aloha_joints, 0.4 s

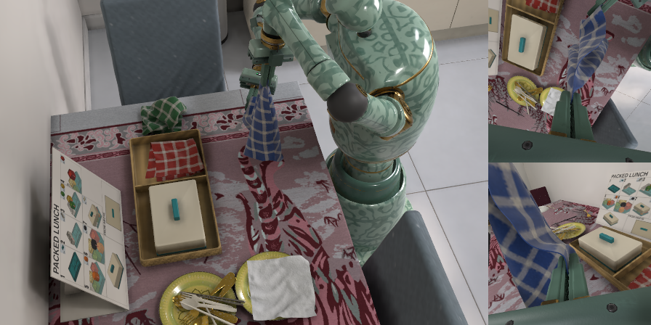R joints 65 45 -69 138 35 -41 -128, 439 14 252, 47 86 -22, 88 -48 2, 2. L joints 153 28 -97 98 -102 132 119, 416 130 470, 16 12 -98, -98 -11 -18, 2. Torso joints 248. Base. Camera 676 1277 1629, -10 -61 -79, -98 19 -1
[2.669, 0.490, -1.693, 1.717, -1.785, 2.297, 2.070, 0.02, 1.130, 0.788, -1.212, 2.403, 0.606, -0.714, -2.227, 0.02, 0.248, 0.000, 0.000, 0.000]

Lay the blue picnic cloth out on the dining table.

[2.611, 0.573, -1.633, 1.755, -1.729, 2.253, 2.087, 0.00, 1.569, 0.959, -1.431, 2.402, 1.194, -0.576, -2.559, 0.00, 0.249, 0.000, 0.000, 0.000]
